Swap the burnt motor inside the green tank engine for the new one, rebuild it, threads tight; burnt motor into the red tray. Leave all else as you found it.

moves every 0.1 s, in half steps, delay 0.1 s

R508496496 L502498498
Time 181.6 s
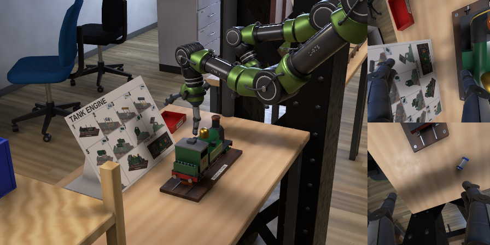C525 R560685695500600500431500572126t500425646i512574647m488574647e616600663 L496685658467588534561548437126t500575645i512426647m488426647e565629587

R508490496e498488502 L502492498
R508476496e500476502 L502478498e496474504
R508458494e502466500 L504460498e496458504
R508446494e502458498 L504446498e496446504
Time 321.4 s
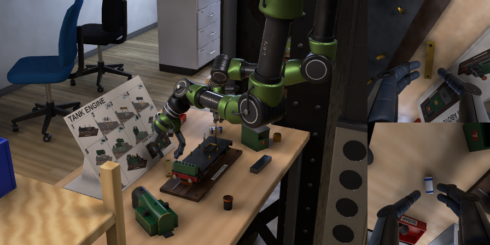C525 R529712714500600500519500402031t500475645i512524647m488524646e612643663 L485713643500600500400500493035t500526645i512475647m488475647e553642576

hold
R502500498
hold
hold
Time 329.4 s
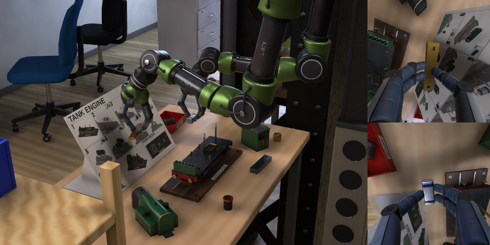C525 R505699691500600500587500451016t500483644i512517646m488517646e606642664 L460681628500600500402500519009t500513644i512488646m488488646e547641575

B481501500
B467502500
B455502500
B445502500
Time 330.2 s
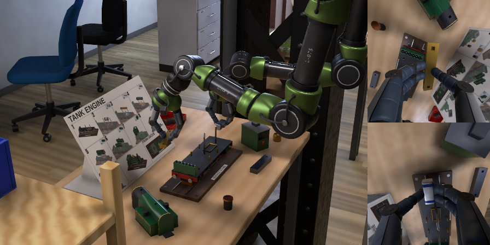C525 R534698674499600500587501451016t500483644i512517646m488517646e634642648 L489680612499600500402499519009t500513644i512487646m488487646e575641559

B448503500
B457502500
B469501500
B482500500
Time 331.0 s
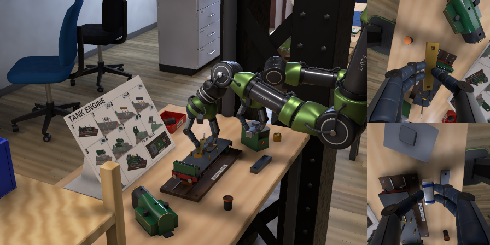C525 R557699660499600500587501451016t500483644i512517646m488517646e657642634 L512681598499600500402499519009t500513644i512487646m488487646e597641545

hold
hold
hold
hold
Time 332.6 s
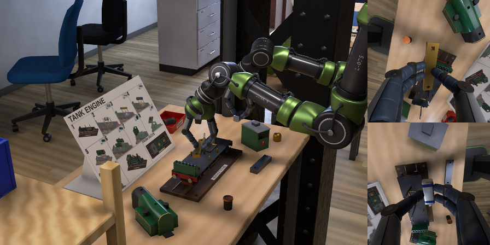C525 R544680657499600500587501451016t500483644i512516646m488517646e644641636 L511681598500600500402500519009t500513644i512487646m488487646e597641545

R417414472
R410452469500498498500
R421518476
R441576483500498500500
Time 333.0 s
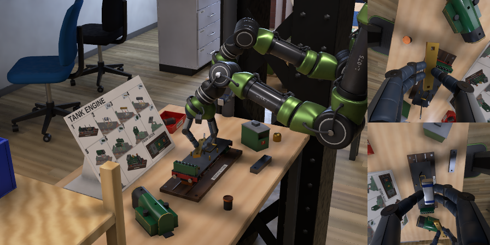C525 R530664652500600500587500451016t500483644i512516646m488517646e627635636 L511681598500600500402500519009t500513644i512487646m488487646e598641545

R469618488
R484632493
R494630496
R500624498
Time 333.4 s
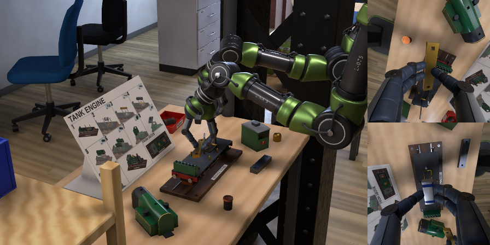C525 R521680650501600500588499452016t500483644i512516646m488517646e622633635 L511681598500600500402500519009t500513644i512487646m488487646e598641545

R502600498 L502498500
R504576500
R502546500
R504528500
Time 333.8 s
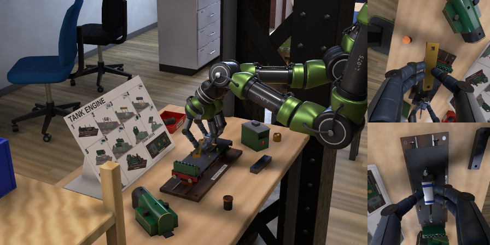C525 R520699649501600500588500452016t500483644i512516646m488517646e621633635 L511681598500600500402500519009t500513644i512487646m488487646e598641545

R504512500
R504506500
hold
R502502500
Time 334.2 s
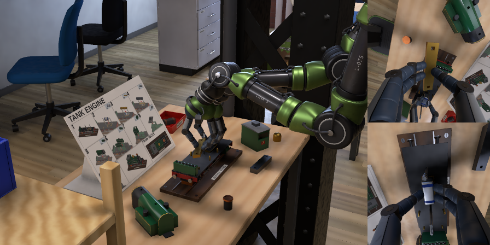C525 R520703649500600500588500452016t500483644i512516646m488517646e621633635 L511681598500600500402500519009t500513644i512487646m488487646e598641545

hold
hold
hold
R502502498
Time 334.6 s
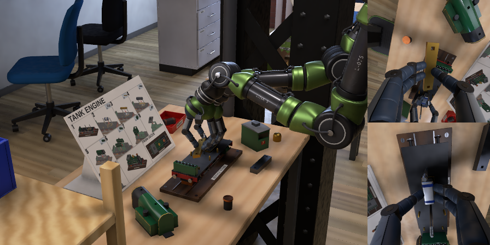C525 R520704649500600500588500452016t500483644i512516646m488517646e621633635 L511681598500600500402500519009t500513644i512487646m488487646e598641545

R502508498502500500500
R500512498
R500512498
R502508498
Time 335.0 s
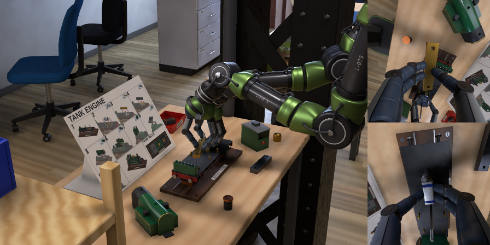C525 R520705649500600501588500452016t500483644i512516646m488517646e621632635 L511681598500600500402500519009t500513644i512487646m488487646e598641545

hold
R502504500
hold
hold
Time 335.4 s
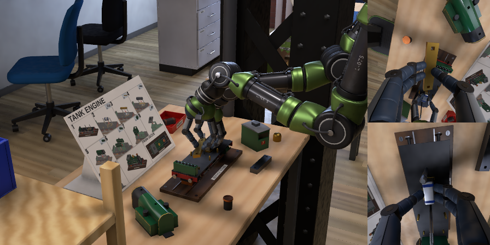C525 R520706649500600501588500452016t500483644i512516646m488517646e620632635 L511681598500600500402500519009t500513644i512487646m488487646e597641545

Rt500509497i500491497m500490496
Rt500503499i500497499m500497499
R502496500t500499500i500501500m500501500
R502492500t500498500i500502500m500502500
R502474500t500497500i500503500m500503500
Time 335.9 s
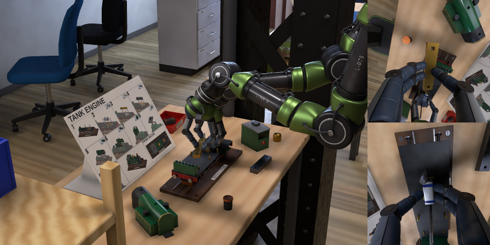C525 R520706649500600501588500452019t500481644i512517646m488517646e620632635 L511681598500600500402500519009t500513644i512487646m488487646e597641545

R504450498t500496500i500504500m500504500 L504498502
R514420499500502500500t500493500i500508500m500507500 L507498516500502500500
R532400498t500494501 L510498539500506500500
R568418496500504500500m500505500 L514498571500512500500
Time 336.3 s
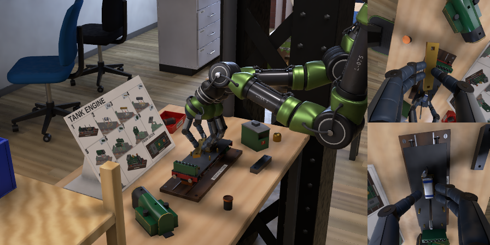C525 R520699649500600501588501452028t500477644i512522646m488522646e622633635 L511681599500600500402500519009t500513644i512487646m488487646e597641545

R600454493498506500500t500498501 L521498599500518500500
R623502493498508500500 L526498620500520500500
R629534493498508498500t500499500 L527498628502522500500
R627560493500508498500 L527500630502522500500
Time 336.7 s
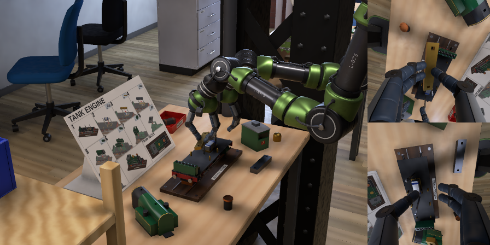C525 R534689648499600501586501449037t500473645i512527646m488527646e637639634 L514681614500600499404500528009t500513644i512487646m488487646e594640551

R619570492500506498500 L525504628502522500500
R608578494500506500500 L524508621500520500500
R595578493 L522510609502518500500
R568572494500504500500 L517514585502514500500
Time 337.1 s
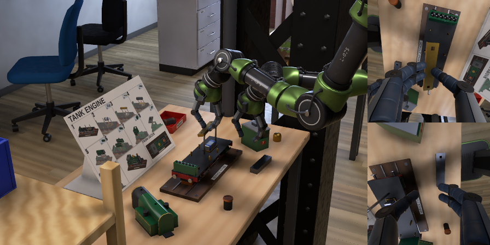C525 R555700647500600500584501446037t500472645i512527646m488527646e657642633 L518682637500600499409500540009t500513644i512487646m488487646e588636563

R542558496 L513518557502510500500
R520540497 L506518528
R506524498 L503516510
R502512496 L502510502502502500500
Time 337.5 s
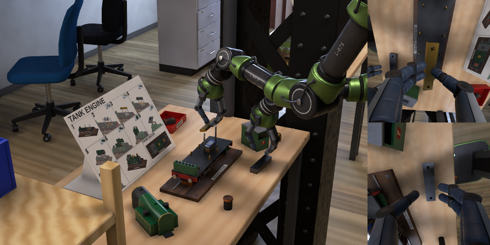C525 R565711646500600500583501444037t500472645i512527646m488527646e665643633 L521686649500600499412500547009t500513644i512487646m488487646e586633570

R500506498 L502506498
R502502498
L502500498
hold
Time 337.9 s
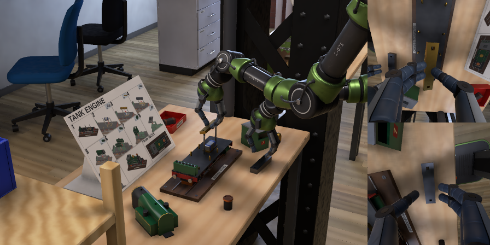C525 R565713646500600500583500444037t500472645i512527646m488527646e665643633 L521687649500600500412500547009t500513644i512487646m488487646e586633570

hold
L500498498
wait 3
R502508496 L508500492516498529500t500485492i500509497m500509497
R502520494498502498500 L515502489529498554500t500476486i500516494m500516494
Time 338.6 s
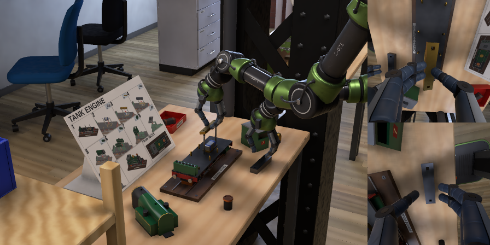C525 R565713646500600500583500444037t500472645i512527646m488527646e665643633 L520688649500600501412499547009t500513644i512487646m488487646e586633570

R502534494 L519508487527500550500t500474485i500522489m500522489
R502540494 L512506493i500523489
R502540496 L504510498t500474485
R500534500 L500512500502500502500t500473484i500520491m500520491
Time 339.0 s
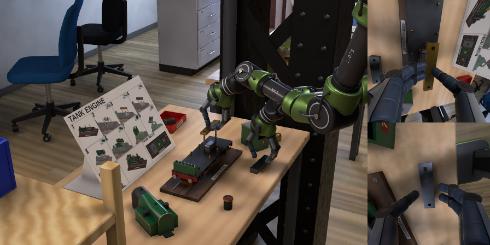C525 R565719645501600499582499443037t500472645i512527646m488527646e663643633 L522689648475596514415471545008t500514644i512489645m488489645e596638559

R500524502 L500510500i500520491
R502516500
hold
hold
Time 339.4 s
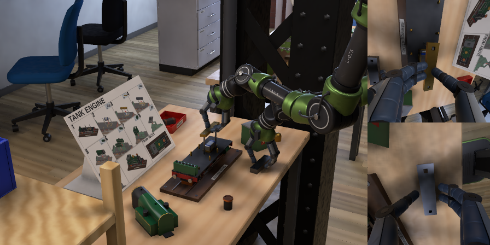C525 R565724646501600499582499443037t500472645i512527646m488527646e662643633 L522690648475596515415471545008t500514644i512489645m488489645e596639559

hold
hold
L500518498
L500536498
L500552498
